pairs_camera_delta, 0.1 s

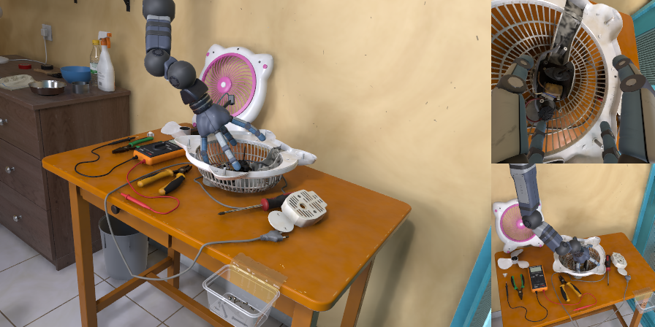R -30 -30 1069, 52 77 38, 8 40 -91, 150, tips 0 -86 147, 86 0 147, 0 86 147, -86 0 147. Base. Camera 1310, 10 -91 -39

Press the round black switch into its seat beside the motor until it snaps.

position x=+3 y=+0 z=+0 index index_x=+0 index_y=+0 index_z=+0 middle middle_x=+0 middle_y=+0 middle_z=+0 ring ring_x=+0 ring_y=+0 ring_z=+0 | base forward=+0 left=+0 turn_left=+0.0
